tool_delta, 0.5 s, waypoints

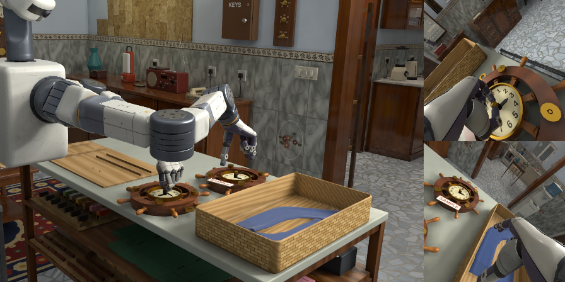R 89 397 1339, 0 100 0, 71 0 70, 96, tips 15 -13 123, 24 106 124, 7 106 126, -9 40 66, -21 39 59. L -137 556 1465, 0 100 0, -49 0 87, 3, tips 18 -33 106, 18 -59 108, 7 -45 62, -10 -43 56, -22 -42 51. Base. Camera 599, 1 25 97, 100 -3 0

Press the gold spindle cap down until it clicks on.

R500500500t500500500i500500500m500500500r500500500l501500501 L500500500500501500506t500504500i499495500m500502505r500503503l500501503 B500500500
